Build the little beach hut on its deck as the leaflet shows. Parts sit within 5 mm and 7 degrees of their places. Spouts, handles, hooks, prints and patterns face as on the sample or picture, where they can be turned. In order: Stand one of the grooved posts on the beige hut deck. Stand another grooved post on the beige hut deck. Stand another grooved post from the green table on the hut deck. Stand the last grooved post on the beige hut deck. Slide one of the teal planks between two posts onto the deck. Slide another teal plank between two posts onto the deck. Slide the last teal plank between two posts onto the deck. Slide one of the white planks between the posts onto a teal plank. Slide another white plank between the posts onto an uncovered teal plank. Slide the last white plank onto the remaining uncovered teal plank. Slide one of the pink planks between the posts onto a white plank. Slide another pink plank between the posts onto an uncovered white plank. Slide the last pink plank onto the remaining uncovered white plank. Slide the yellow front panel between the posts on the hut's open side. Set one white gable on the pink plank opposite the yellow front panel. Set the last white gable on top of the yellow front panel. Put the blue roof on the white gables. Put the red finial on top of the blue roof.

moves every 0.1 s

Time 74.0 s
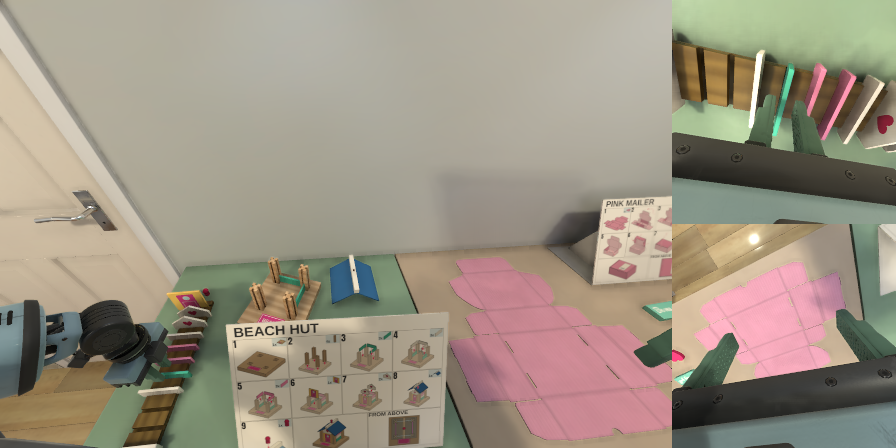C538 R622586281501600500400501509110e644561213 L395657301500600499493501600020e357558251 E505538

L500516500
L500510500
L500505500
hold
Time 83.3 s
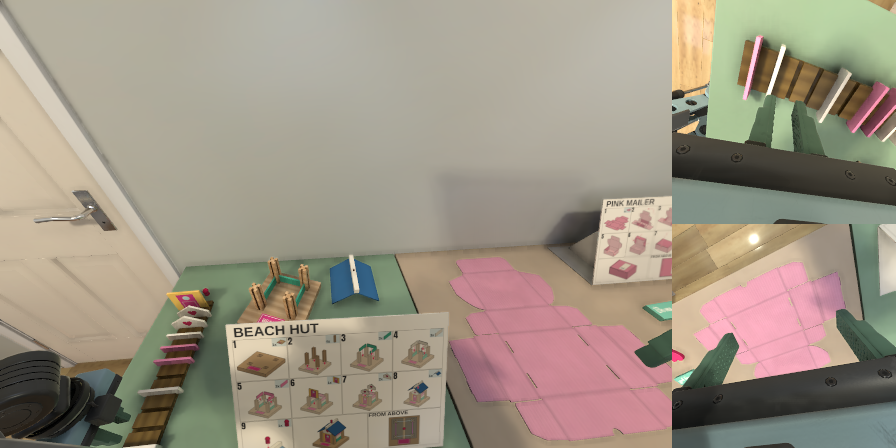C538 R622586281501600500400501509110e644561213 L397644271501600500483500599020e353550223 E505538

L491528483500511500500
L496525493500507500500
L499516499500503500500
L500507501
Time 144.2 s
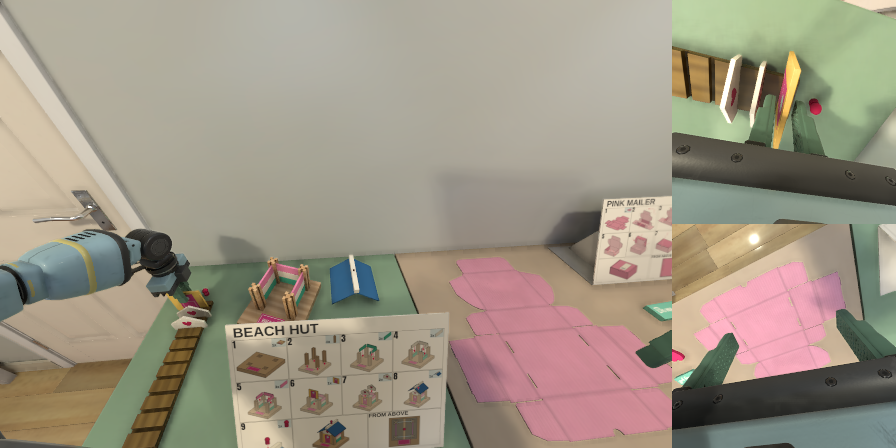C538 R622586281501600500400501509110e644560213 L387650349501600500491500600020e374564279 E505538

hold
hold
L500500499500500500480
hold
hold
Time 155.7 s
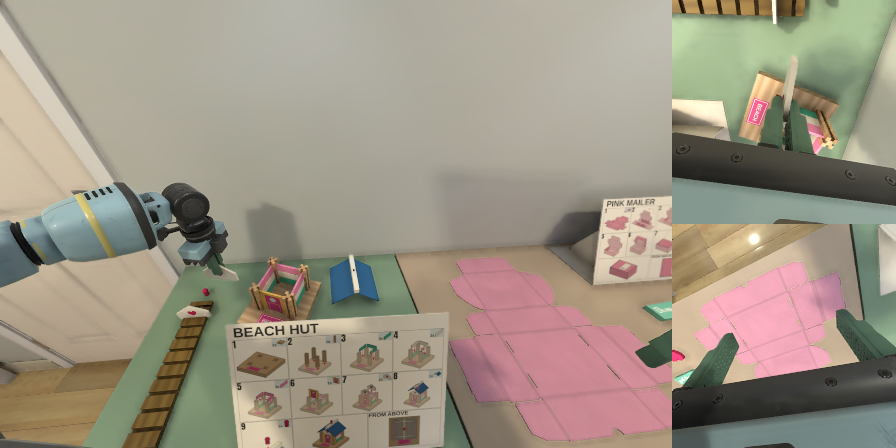C538 R622586281501600500400501509110e645560213 L424620350500600500514500599005e378553286 E505538

L547496524500505500500e537498531
L547495524500505500500
L547494525501504500500
L547495524501504500500
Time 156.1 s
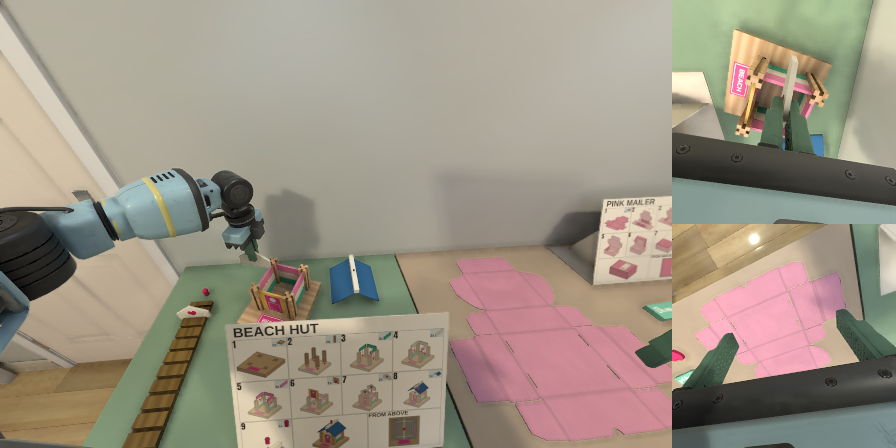C538 R622586281501600500400501509110e644560213 L445618360500600499520501598005e395553298 E505538

L546496524500505500500
L544499523500505500500
L532511517501505500500
L517523509501504500500e524509506
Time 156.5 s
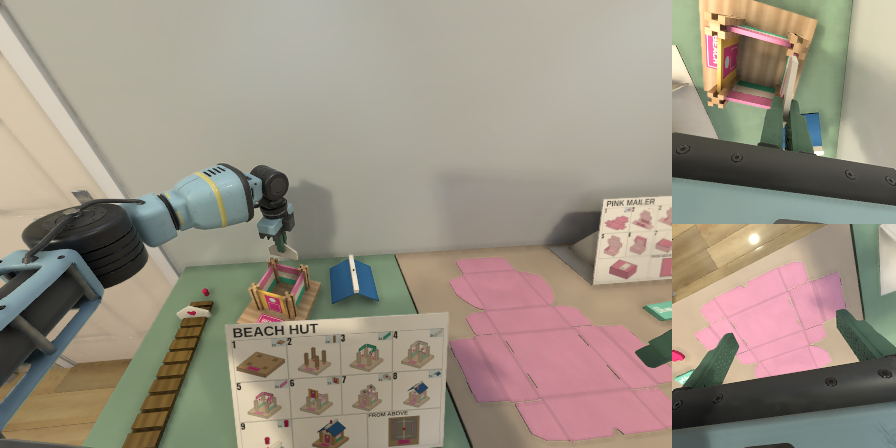C538 R622586281501600500400501509110e644560213 L461620369500600499528501596005e415555306 E505538

L505524503
L501516501501501500500
L499508500500501500500
hold
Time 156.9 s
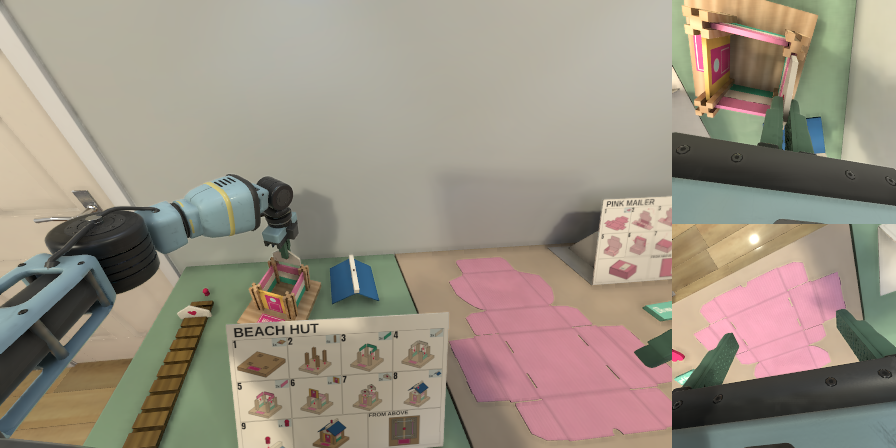C538 R622586281501600500400501509110e644560213 L462626369500600499530500596005e419558307 E505538

hold
L500500500
hold
L500501500
L500502500
L500503501
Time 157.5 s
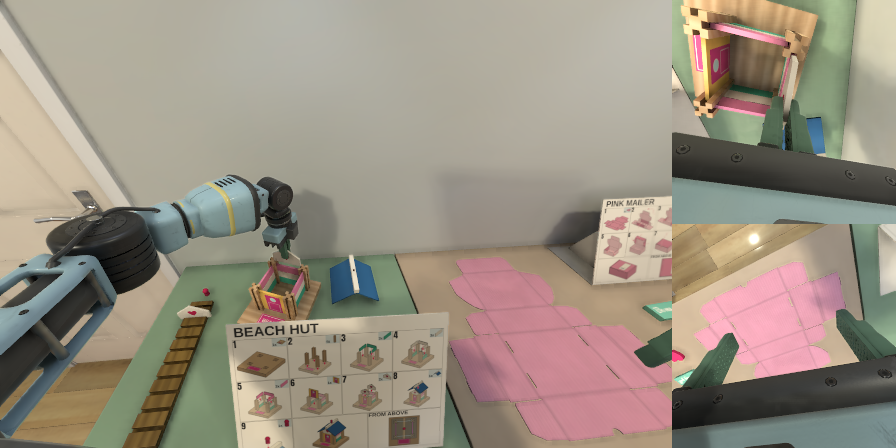C538 R622586281501600500400501509110e644560213 L462627370500600499530501596005e419559307 E505538

L500504500
L500505500
L500506500
L500506500
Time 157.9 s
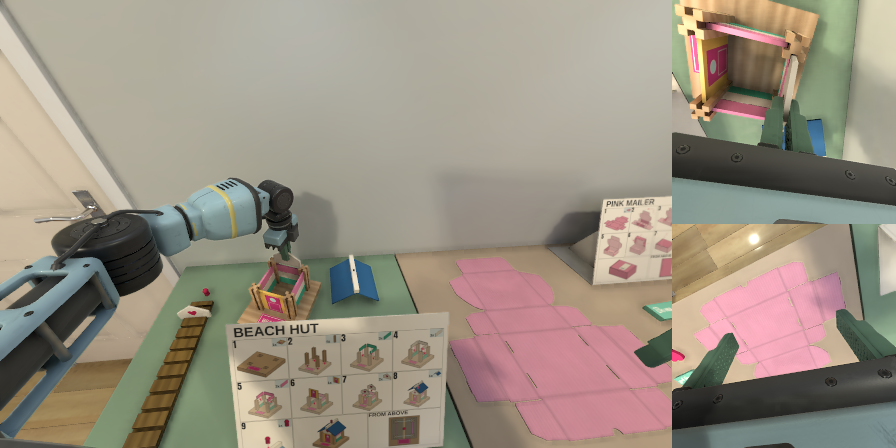C538 R622586281501600500400501509110e644560213 L462629370500600499530501596005e419560307 E505538

L500506500
L500505500
L500505500
L500504500
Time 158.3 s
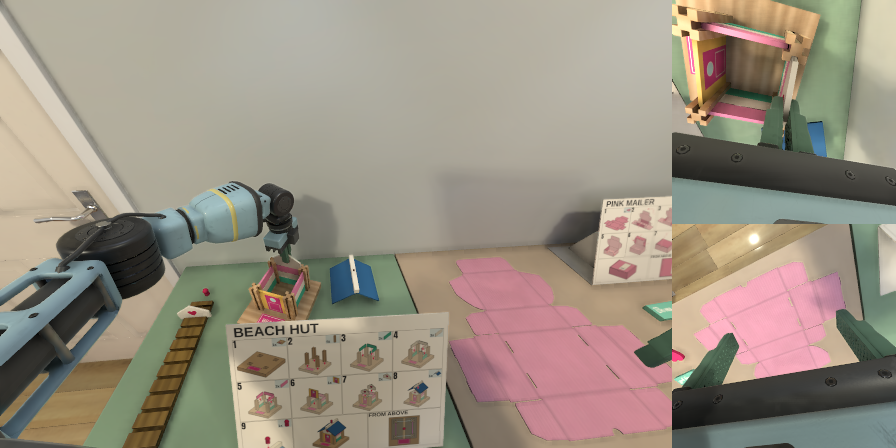C538 R622586281501600500400501509110e644560213 L462631370500600499530501596005e420561307 E505538

hold
L500501500
hold
hold
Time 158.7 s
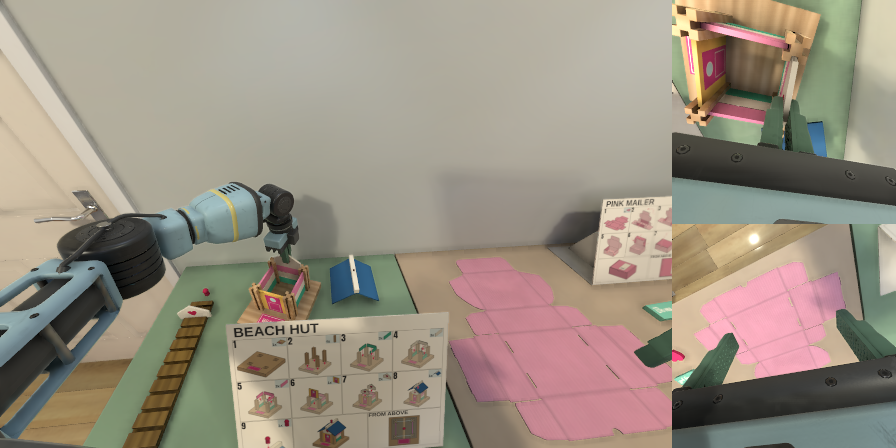C538 R622586281501600500400501509110e644560213 L462632370500600499530501596005e420561307 E505538

L500501500499500500515
hold
hold
hold
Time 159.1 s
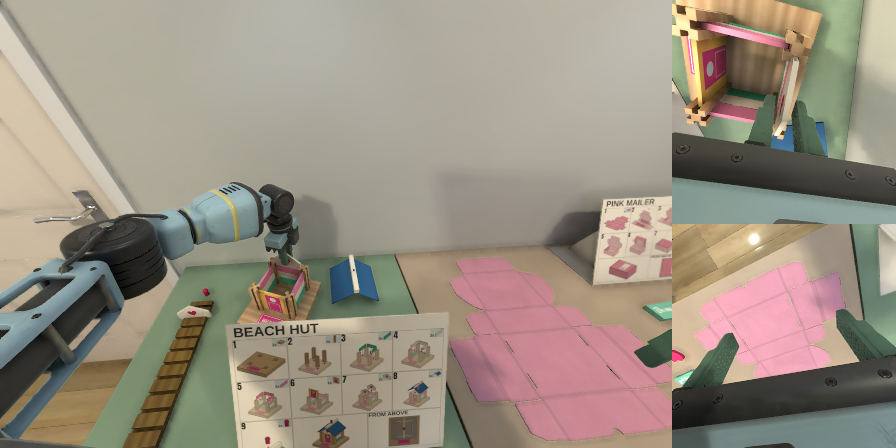C538 R622586281501600500400501509110e644560213 L462632369500600498530501595020e420561307 E505538

L500498500
L500493500
L500485501
L500474500500499500500
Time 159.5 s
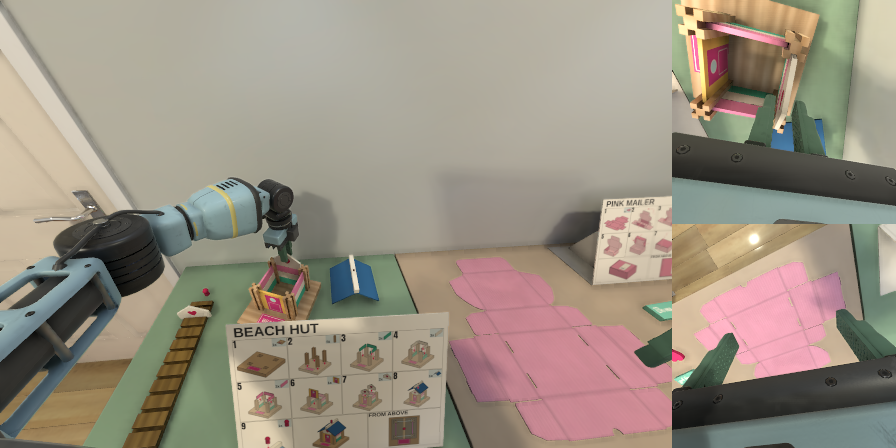C538 R622586281501600500400501509110e644560213 L462627370500600499529501596020e420560307 E505538

L495469498500498500500
L482474493500495500500e475484495
L469486488500494500500e464488491
L460501484500494500500
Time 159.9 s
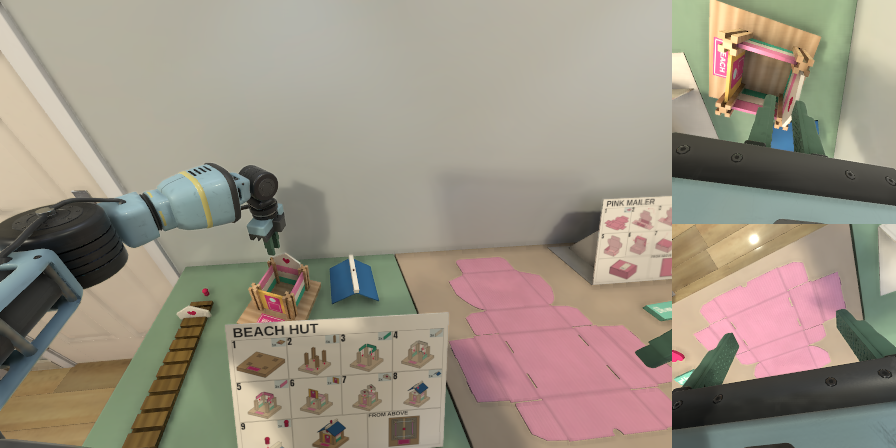C538 R622586281501600500400501509110e644560213 L452618366500600499522501597020e410553305 E505538

L455510482500494500500
L454514481499494500500
L454514481499494500500
L454513482500494500500e464502477
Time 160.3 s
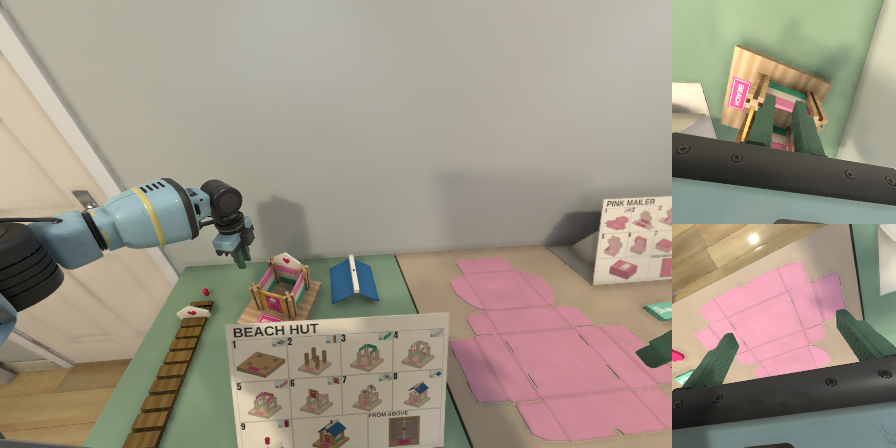C538 R622586281501600500400501509110e644560213 L432624357500600499513501599020e392556296 E505538

L454513482500494499500e466500475
L454514481500494500500
L454514481500494500500
L454514481499494500500
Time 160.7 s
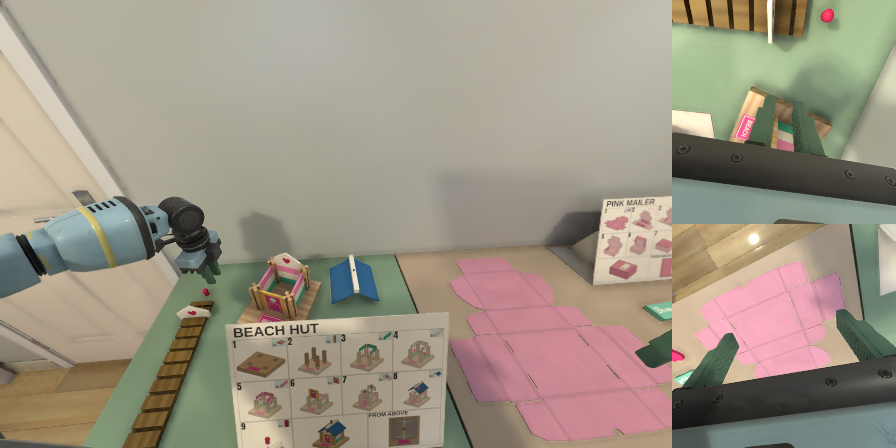C538 R622586281501600500400501509110e644561213 L412630349501600499504501600020e378557285 E505538

L454513482500494500500
L454514482500495500500
L460518484500495500500
L475525490500495500500e494504491
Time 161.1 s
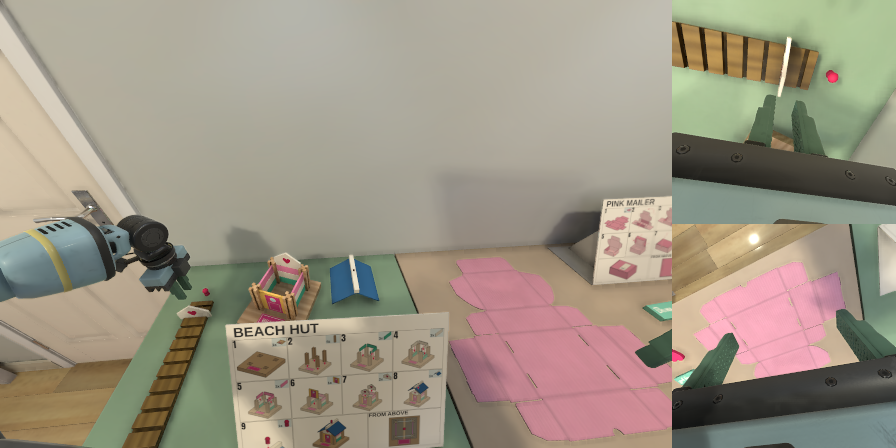C538 R622586281501600500400501509110e645561213 L394637342501600499496501600020e369558274 E505538

L489528496500496500500
L497521500500497500500
L500514500
L501505500
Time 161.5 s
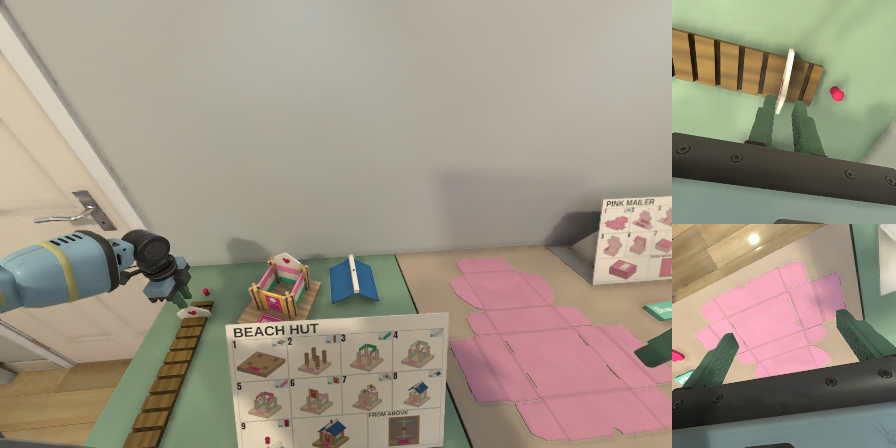C538 R622586281501600500400501509110e644560213 L392646342501600499492501600020e369561274 E505538

hold
hold
hold
L500505500500500501500
L500512500
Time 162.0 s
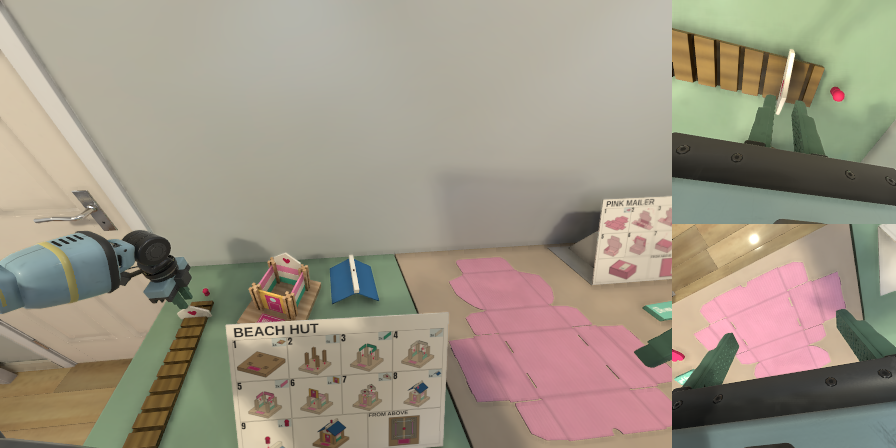C538 R622586281501600500400501509110e644560213 L392646342501600499492501600020e369561274 E505538

L500521500
L500525501
L500522500
L500514500
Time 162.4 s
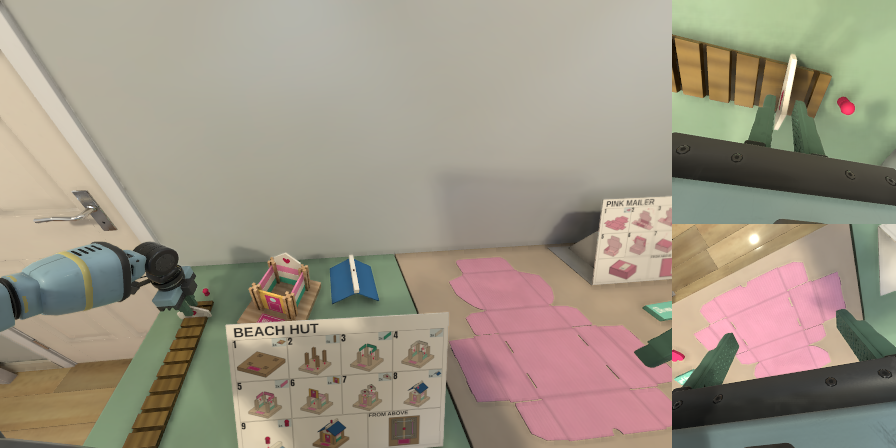C538 R622586281501600500400501509110e645560213 L392656342501600499492501600020e372566276 E505538

L499507500
hold
hold
L500500500500500500480
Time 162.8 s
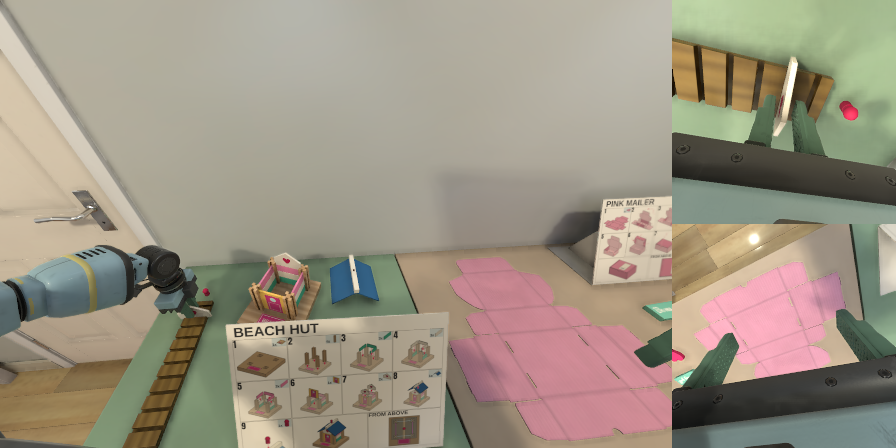C538 R622586281501600500400501509110e644560213 L392658342500600499492501600020e372567277 E505538

hold
hold
hold
hold
hold
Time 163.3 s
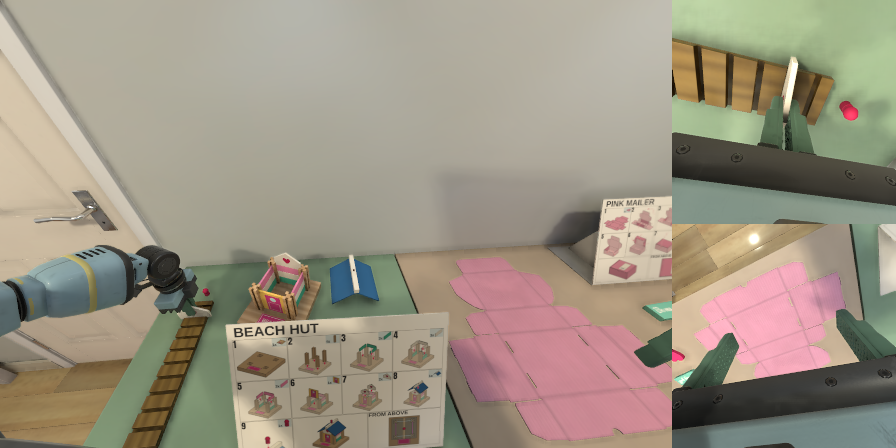C538 R622586281501600500400501509110e644560213 L392658342500600499492501600005e372567277 E505538

L500494500
L500486500500501500500
L501474500500502500500
L501464500500504500500e492482495
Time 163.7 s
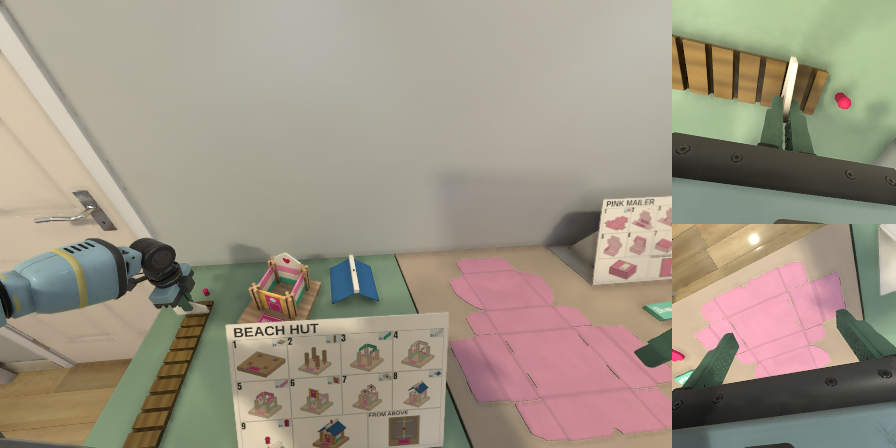C538 R622586281501600500400501509110e645560213 L392650342500600499494501600005e371564275 E505538

L505455501500505500500
L511453500500506500500
L526460501500507500500
L540470502499507500500
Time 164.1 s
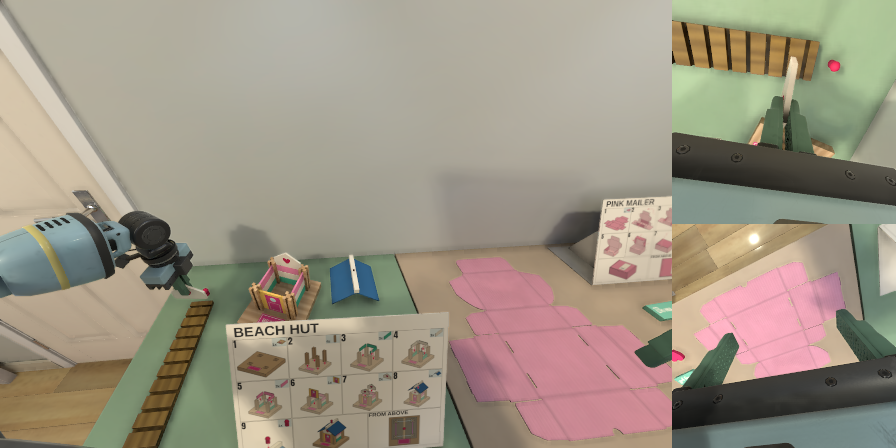C538 R622586281501600500400501509110e645560213 L400631342500600500504500600005e368557274 E505538

L549479502499507500500
L552485503500506500500e516495521
L552487502500506500500e519494523
L552487502500506500500
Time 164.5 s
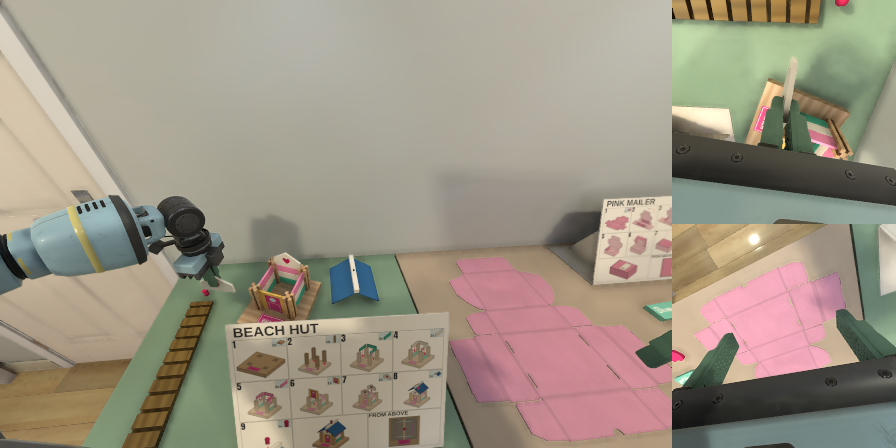C538 R622586281501600500400501509110e644560213 L423624343500600499514501599005e375554282 E505538

L553487502500506500500
L552487502500506500500
L552486503500506499500
L550490502500506500500e531495523
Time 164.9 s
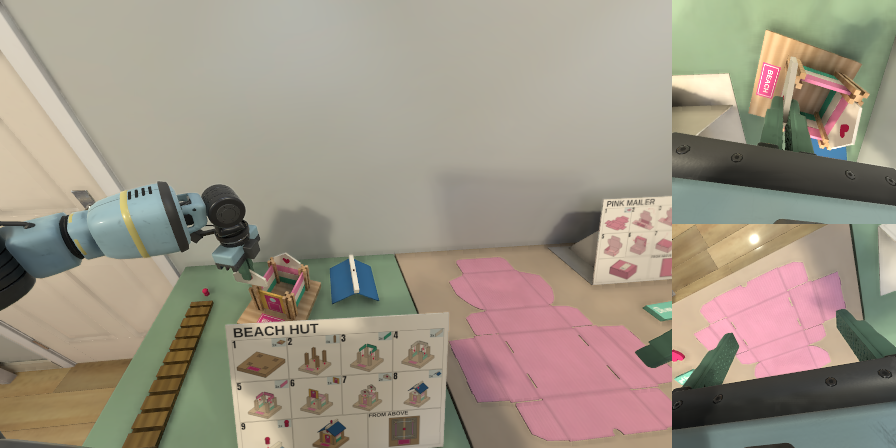C538 R622586281501600500400501509110e644560213 L446618344500600499523501597005e386554292 E505538

L537505502500506500500
L522520501500505500500
L509523500500503499500
L502516500
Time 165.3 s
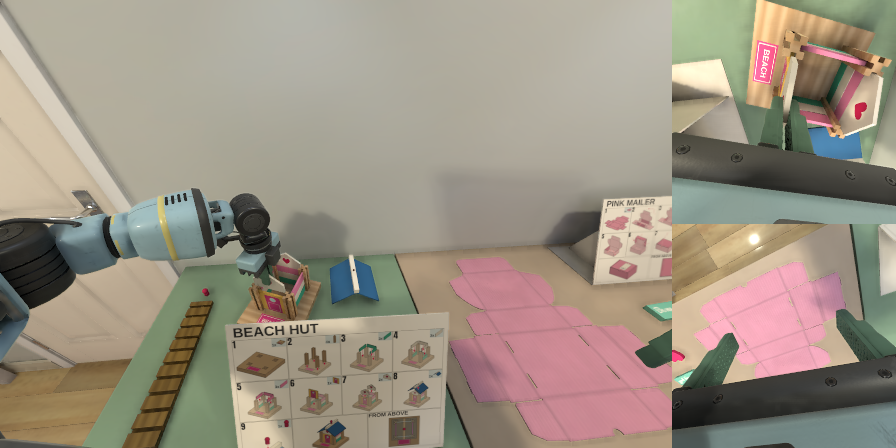C538 R622586281501600500400501509110e644560213 L454625344500600499529501596005e394556298 E505538

L499507500500501500500
hold
L500500501
hold
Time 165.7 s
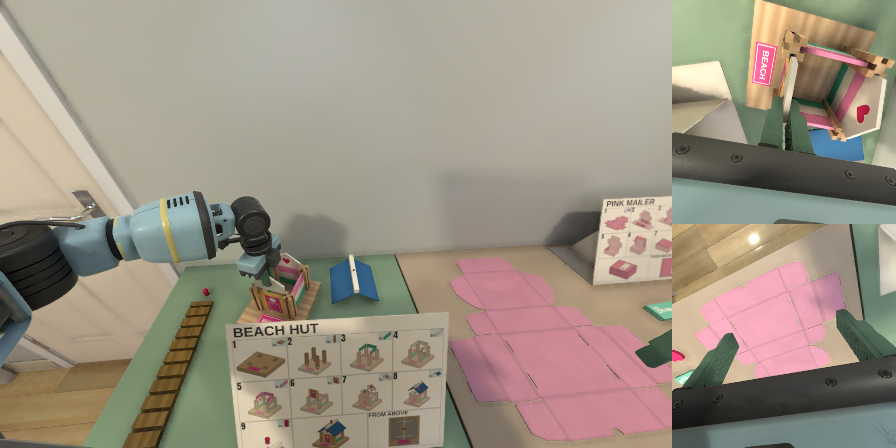C538 R622586281501600500400501509110e644560213 L454626344499600499529501596005e395557298 E505538

hold
L500501500
L500502500501499500500
L500503500
L499504500
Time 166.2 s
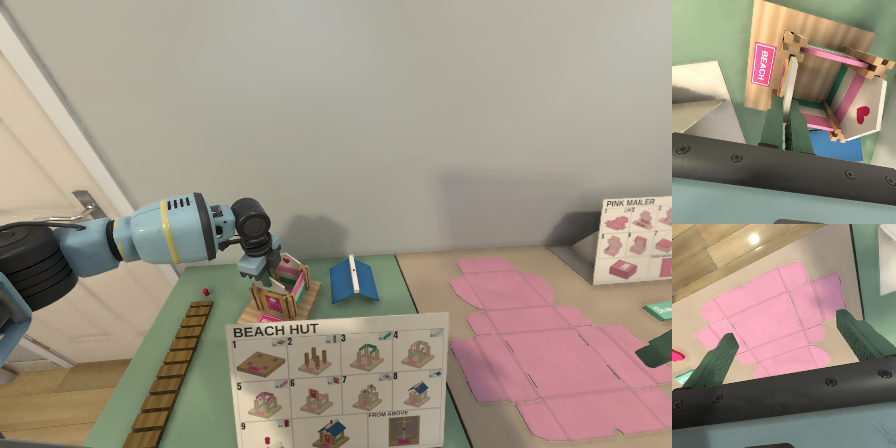C538 R622586281501600500400501509110e644560213 L454627344499600500529500596005e395557298 E505538

L500505500
L500505500
L500505500
L500506500
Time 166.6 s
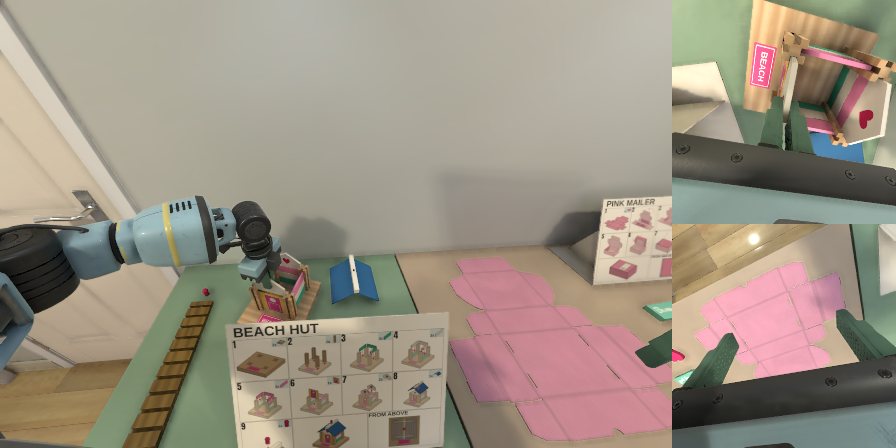C538 R622586281501600500400501509110e644560213 L454629344499600500529500596005e395558298 E505538

L500506500
L500506500
L500504500
L500502500
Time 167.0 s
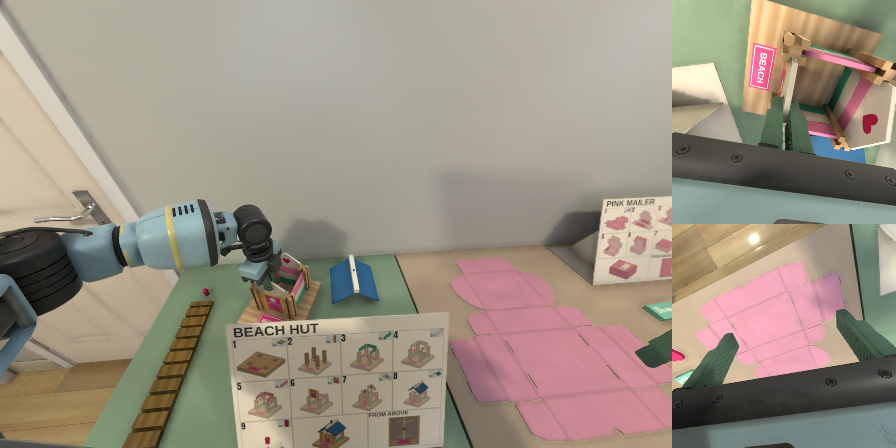C538 R622586281501600500400501509110e644560213 L454631344500600500529500596005e395560298 E505538

hold
hold
L500500500
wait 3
L500500500500500500515
hold
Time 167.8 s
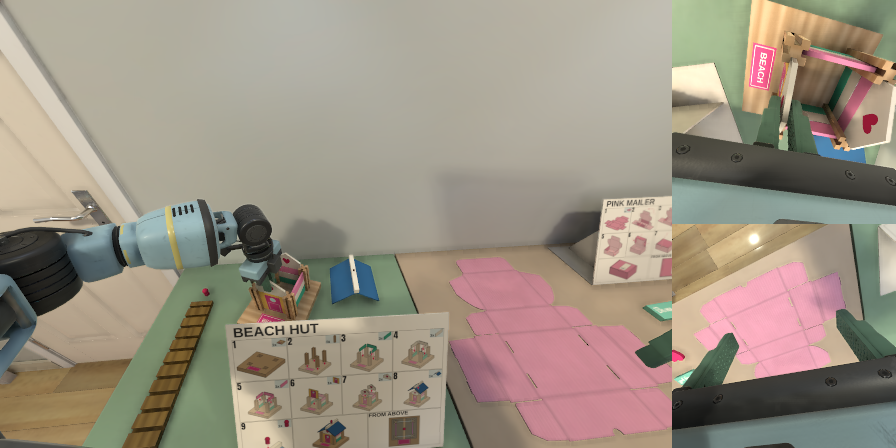C538 R622586281501600500400501509110e644560213 L454631344500600500529500596017e395559298 E505538

hold
hold
L500499500
L500495500
L500488500
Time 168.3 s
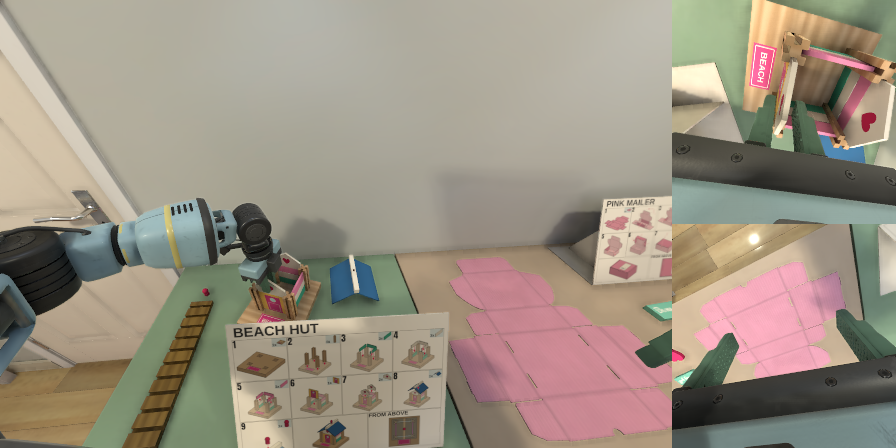C538 R622586281501600500400501509110e644560213 L454630344500600500529500596020e395559297 E505538

L500477500
L504469501
L514466504
L526469507
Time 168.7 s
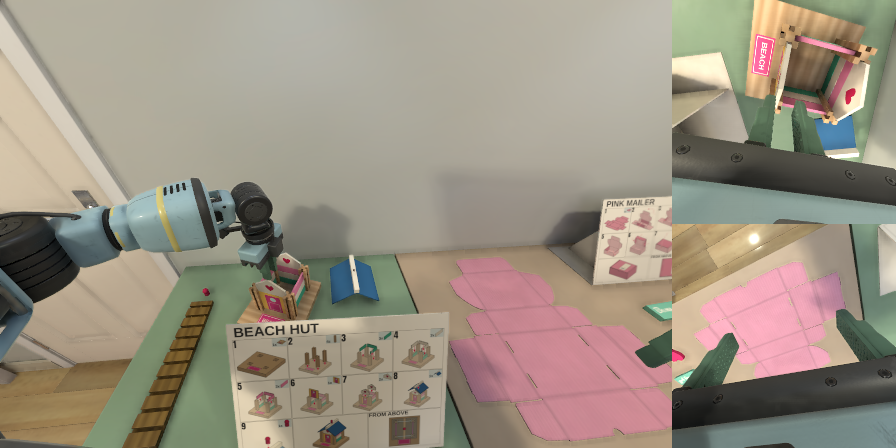C538 R622586281501600500400501509110e645560213 L458616346500600500529500596020e396554299 E505538

L537479511e532489516
L540491513e537494516
L531507510e530503511
L518519505
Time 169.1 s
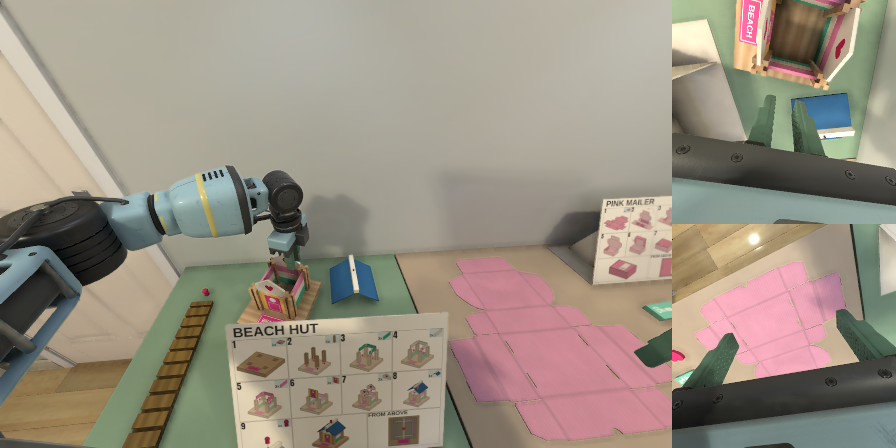C538 R622586281501600500400501509110e644560213 L473615350499600500529501596020e409552305 E505538

L507519502
L501512501
L500506500
hold
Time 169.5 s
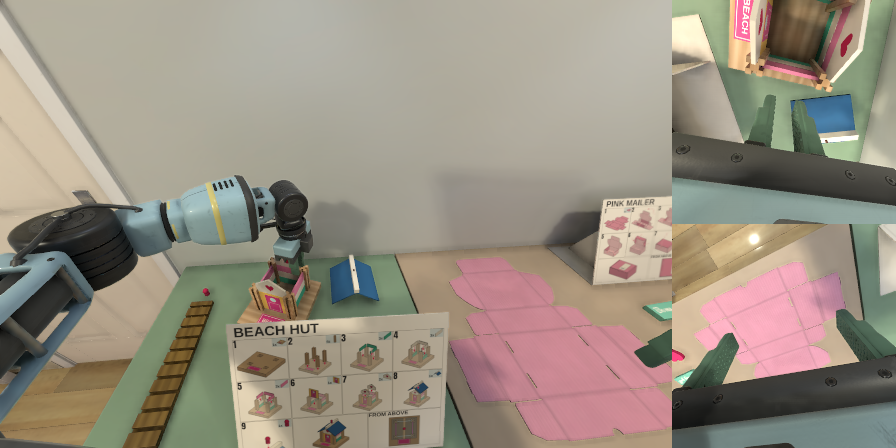C538 R622586281501600500400501509110e644560213 L474620350499600500529500596020e412555305 E505538

hold
L499500500
hold
hold
B502502493
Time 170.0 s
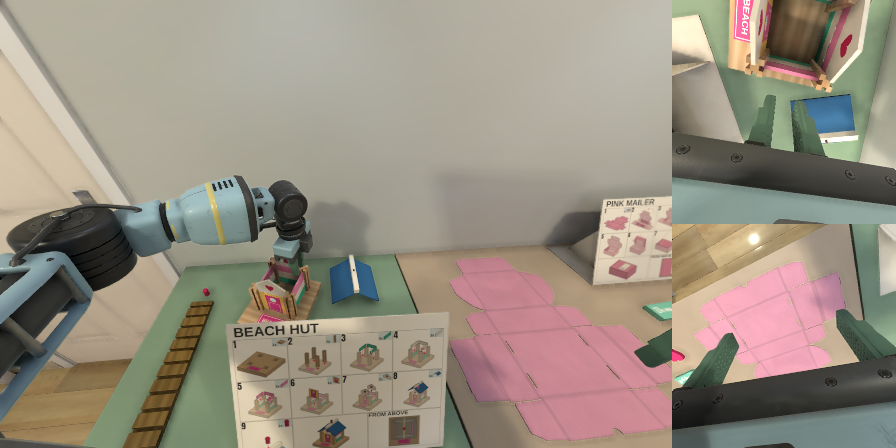C538 R622586281501600500400501509110e645560213 L474620350500600500529500596020e412555305 E505538

B506508478
B511514460
B514518447
B516519442
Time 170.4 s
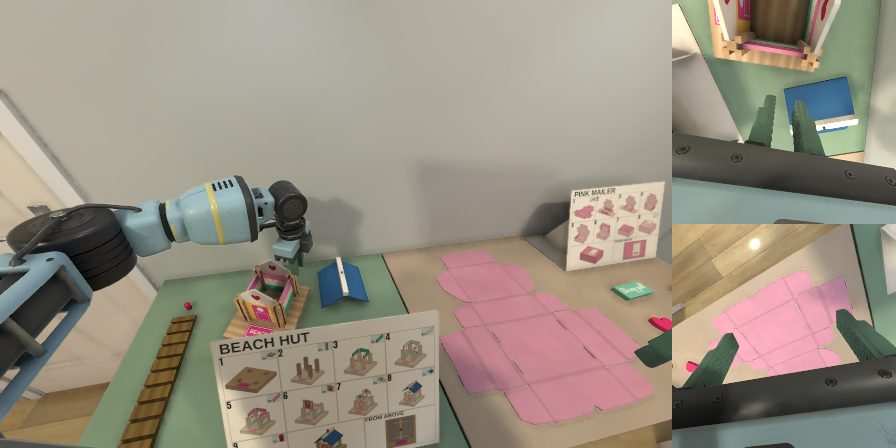C538 R622586281501600500400501509110e644561213 L474620350500600500529500596020e412555305 E505538

B515518446
B512515457
B507509474
hold
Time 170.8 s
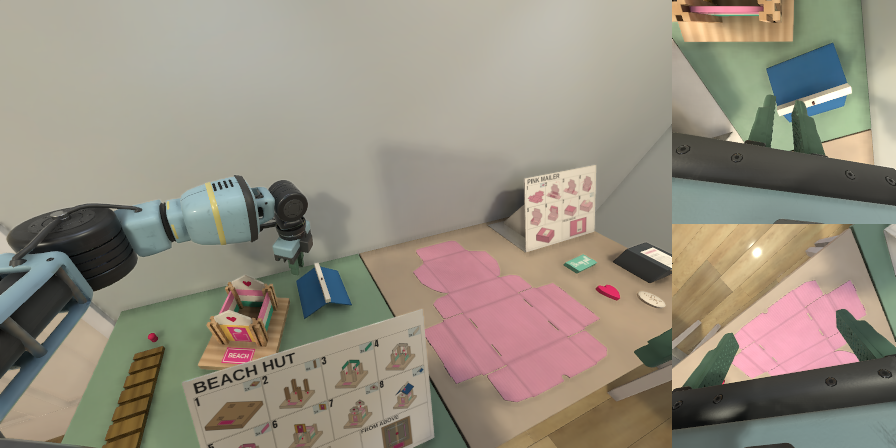C538 R622586281501600500400501509110e645561212 L474620350500600500529500596020e412555305 E505538

hold
hold
hold
hold
